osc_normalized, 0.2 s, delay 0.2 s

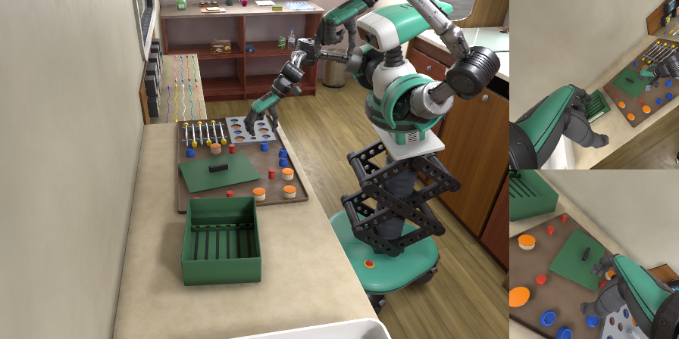R 567 134 144, 0 1 -100, 98 20 0, 63, tips 15 7 124, 24 83 126, 6 87 125, -10 40 67, -21 39 60. L 400 351 482, 0 0 -100, -100 0 0, 47, tips 15 -3 125, 15 -88 125, 6 -44 74, -10 -40 67, -21 -39 60. Base. Camera 654 1378 779, -4 -84 -54, -100 5 0

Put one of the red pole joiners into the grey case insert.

[-0.027, 0.091, -0.075, -0.002, 0.003, 0.034, 0.30, 0.000, 0.034, 0.001, -0.001, -0.010, 0.000, 0.000, -0.004, 0.000, 0.000, 0.000, 0.000, 0.000, 0.000, 0.000, 0.000, 0.000, 0.000, 0.000, 0.000, 0.000, 0.48, 0.000, -0.030, -0.001, 0.001, 0.055, 0.000, 0.000, 0.000, 0.000, 0.000, 0.000, 0.000, 0.000, 0.000, 0.000, 0.000, 0.000, 0.000]
